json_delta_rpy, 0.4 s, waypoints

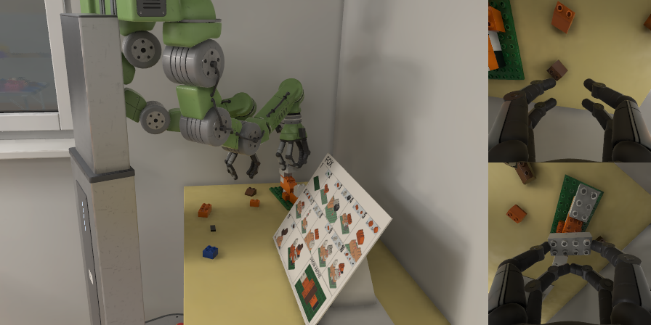R 531 -20 131, 1 -13 -99, 99 12 0, 57, tips 18 -35 147, 18 38 147, -18 6 139, -18 -5 139. L 405 126 75, -1 0 -100, -97 24 1, 42, tips 19 29 146, 18 -29 147, -18 -29 147, -18 29 147. Base. Camera -366 -1213 654, 48 82 -33, 87 -50 1

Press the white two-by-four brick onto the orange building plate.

{"right": {"position": {"x": 0.2, "y": 13.9, "z": -6.9}, "rotation": {"roll": 0.3, "pitch": 0.3, "yaw": -20.8}, "grip": 0.33, "thumb": {"thumb_x": 0.1, "thumb_y": 35.7, "thumb_z": -12.9}, "index": {"index_x": 0.0, "index_y": -52.0, "index_z": -22.0}, "middle": {"middle_x": 0.0, "middle_y": -14.9, "middle_z": -8.4}, "ring": {"ring_x": 0.0, "ring_y": 13.7, "ring_z": -8.4}}, "left": {"position": {"x": 0.0, "y": 0.2, "z": -0.2}, "thumb": {"thumb_x": 0.0, "thumb_y": 0.2, "thumb_z": 0.0}, "index": {"index_x": 0.0, "index_y": 0.1, "index_z": 0.1}, "middle": {"middle_x": 0.0, "middle_y": 0.1, "middle_z": 0.1}, "ring": {"ring_x": 0.0, "ring_y": -0.1, "ring_z": 0.1}}, "base": {"forward": 0.1, "left": 0.0, "turn_left": 0.0}}
